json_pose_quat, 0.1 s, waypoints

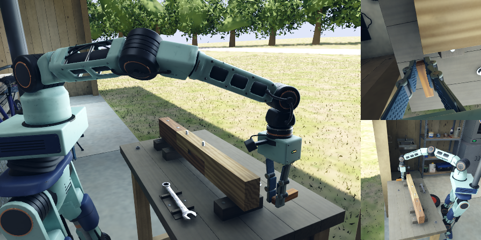R 670 -202 63, 1 -1 -100, -40 92 -1, 18. Base. Camera 367 -830 492, 7 95 -29, 99 -9 -4
{"arm": {"position": [0.670, -0.202, 0.063], "rotation": [0.002, -0.204, 0.979, -0.004], "gripper": 0.018}, "base": [0.000, 0.000, 0.000]}

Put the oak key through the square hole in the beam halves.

{"arm": {"position": [0.650, -0.185, 0.159], "rotation": [0.001, -0.207, 0.978, -0.002], "gripper": 0.000}}
